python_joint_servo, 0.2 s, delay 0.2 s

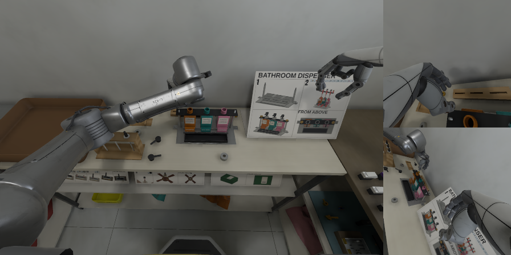R joints 101 104 -101 123 105 -43 0, 550 -415 327, 0 0 -100, 82 57 0, 36, tips 14 24 134, 26 77 136, 7 77 135, -11 43 71. L joints 57 23 -57 92 23 -103 92, 713 63 146, 1 0 -100, -87 -49 0, 36, tips 14 -25 134, 26 -77 136, 7 -77 135, -11 -43 71. Torso joints 782. Base. Head 1 51. Camera 132 -1 651, 63 1 -78, 2 -100 0
right.servo_j([1.754, 1.818, -1.759, 2.146, 1.826, -0.742, -0.005])
right.gripper.move(0.036)
right.move_thumb(0.014, 0.024, 0.134)
right.move_index(0.026, 0.077, 0.136)
right.move_middle(0.007, 0.077, 0.135)
right.move_ring(-0.011, 0.043, 0.071)
left.servo_j([1.003, 0.394, -0.999, 1.597, 0.401, -1.792, 1.606])
left.gripper.move(0.036)
left.move_thumb(0.014, -0.025, 0.134)
left.move_index(0.026, -0.077, 0.136)
left.move_middle(0.007, -0.077, 0.135)
left.move_ring(-0.011, -0.043, 0.071)
torso.move(0.782)
base.move(0.000, 0.000, 0.000)
head.move(0.019, 0.885)

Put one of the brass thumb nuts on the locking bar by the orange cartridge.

right.servo_j([1.753, 1.818, -1.760, 2.145, 1.826, -0.740, -0.006])
right.gripper.move(0.037)
right.move_thumb(0.014, 0.025, 0.134)
right.move_middle(0.007, 0.076, 0.135)
left.servo_j([0.973, 0.399, -0.952, 1.378, 0.372, -1.810, 1.765])
left.gripper.move(0.037)
left.move_thumb(0.014, -0.024, 0.134)
left.move_middle(0.007, -0.077, 0.136)
left.move_ring(-0.011, -0.043, 0.072)
